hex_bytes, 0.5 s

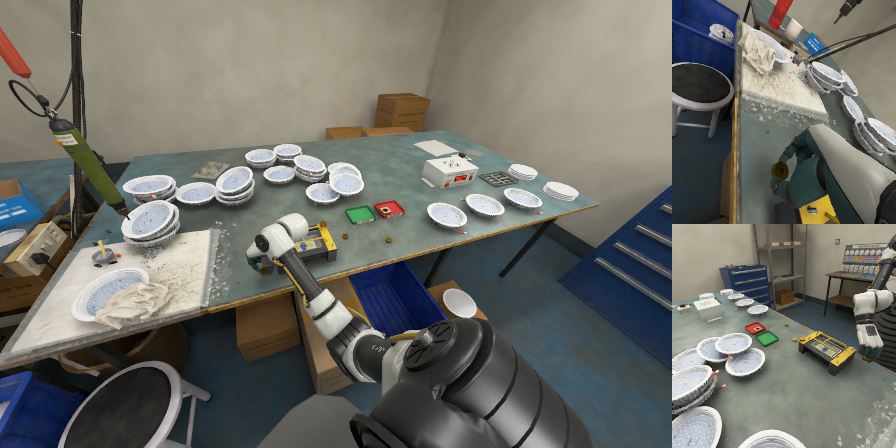R -201 593 443, 0 100 -1, -96 0 27, 11, tips 16 29 124, 16 64 125, 7 45 62, -10 42 56, -22 42 51. Base. Head -45 38. Camera 643, 3 66 75, 100 -5 0

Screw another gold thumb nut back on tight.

5F26B356D8097F6765FFF800800800800800800800800800800800800800800800800800800800800
